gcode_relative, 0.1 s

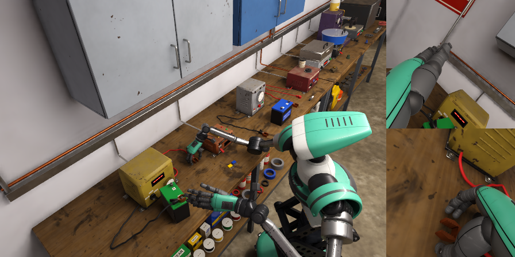R 596 -384 16, 0 0 -100, 84 53 0, 50, tips 15 15 124, 24 79 126, 6 79 125, -10 40 66, -22 40 60. L 543 140 375, 38 -91 -18, -91 -34 -25, 30, tips 56 -104 75, 27 -144 97, 5 -153 102, -17 -145 97, -39 -120 89. Camera 575 848 1197, 1 -80 -60, -100 5 -8

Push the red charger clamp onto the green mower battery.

T1 G91 G1 X0.0 Y0.0 Z0.0 A0.0 B0.0 C0.0 S39.6
T1 M100 (index) 0.0 -0.9 0.0
T2 G91 G1 X0.0 Y0.0 Z0.0 A0.0 B0.0 C0.0 S30.0
